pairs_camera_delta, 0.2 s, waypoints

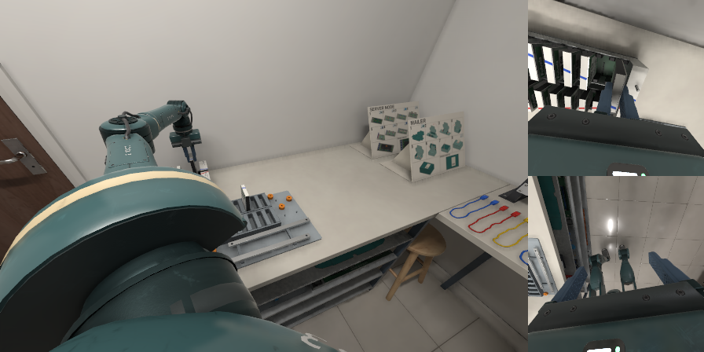R 370 165 156, 0 81 59, 59 48 -65, 110. L -314 -75 766, 0 81 59, 93 -22 30, 14. Base. Head 54 36. Camera 539, 0 -81 -59

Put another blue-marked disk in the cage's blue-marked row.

R: position x=+0 y=+0 z=+0 | L: position x=+0 y=+23 z=+16 rotation rx=+0.0 ry=+0.0 rz=+0.1 grip=-14 | base forward=+0 left=+0 turn_left=+0.0 | head pan=-0.1 tilt=+0.0
